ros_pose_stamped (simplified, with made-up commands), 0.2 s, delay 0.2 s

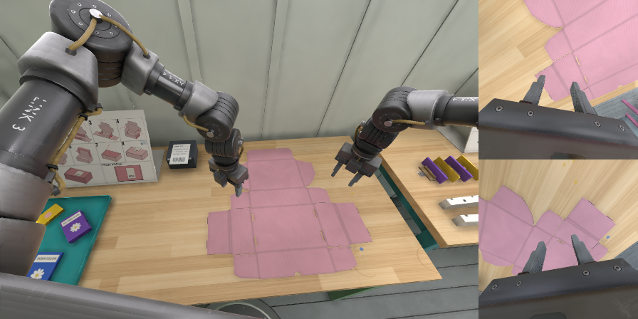R 568 -286 158, -1 6 -100, -52 -85 -4, 50. L 469 85 166, 1 -6 -100, -50 -86 5, 50. Base. Head 8 49. Camera 128 11 713, 64 9 -76, 14 -99 0
right_pose: {position: {x: 0.5680, y: -0.2858, z: 0.1577}, orientation: {x: -0.963, y: 0.269, z: 0.014, w: 0.026}}
right_gripper: {position: 0.0501}
left_pose: {position: {x: 0.4693, y: 0.0847, z: 0.1661}, orientation: {x: 0.965, y: -0.259, z: 0.011, w: 0.029}}
left_gripper: {position: 0.0503}
base: {forward: 0.0000, left: 0.0000, turn_left: 0.000}
head: {pan: 0.139, tilt: 0.862}

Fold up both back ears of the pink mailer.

right_pose: {position: {x: 0.5728, y: -0.2774, z: 0.0870}, orientation: {x: -0.998, y: -0.054, z: 0.004, w: 0.032}}
left_pose: {position: {x: 0.4922, y: 0.0795, z: 0.0865}, orientation: {x: 0.998, y: 0.056, z: 0.004, w: 0.035}}
base: {forward: -0.0001, left: 0.0000, turn_left: -0.001}
